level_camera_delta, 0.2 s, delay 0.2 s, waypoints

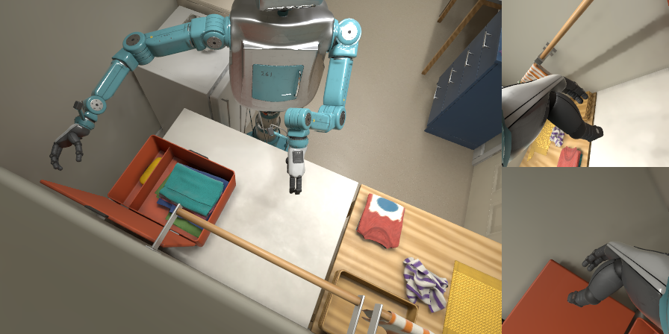R -596 851 398, 28 5 -96, -94 20 -27, 62, tips 16 8 125, 21 85 126, 4 85 125. L 154 901 355, 1 98 -17, -8 17 98, 65, tips 15 -7 124, 21 -87 125, 4 -87 125. Base. Camera 1278, 1 91 41, 100 -2 0

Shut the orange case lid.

R491515465500500500499t500500500i500500500m500500500 L500500500501500500500t500500500i500500500m500499500 B500500500
